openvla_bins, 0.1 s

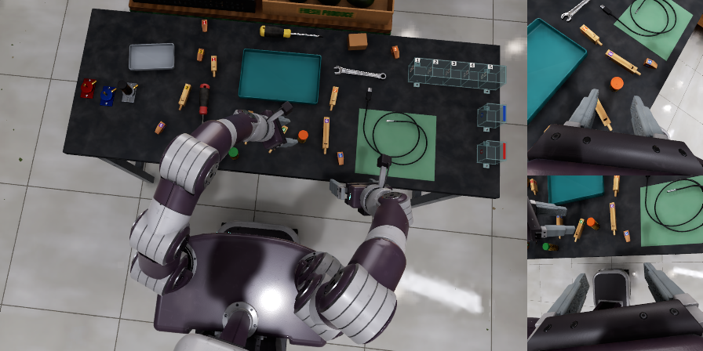R 228 25 984, -15 -21 97, 99 -2 15, 94. L 72 -126 1121, 56 -2 83, 33 92 -20, 56. Base. Camera 1201, -2 -18 -98

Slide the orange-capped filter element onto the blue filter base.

128 128 128 128 128 128 255 128 128 128 128 128 128 152 128 128 128
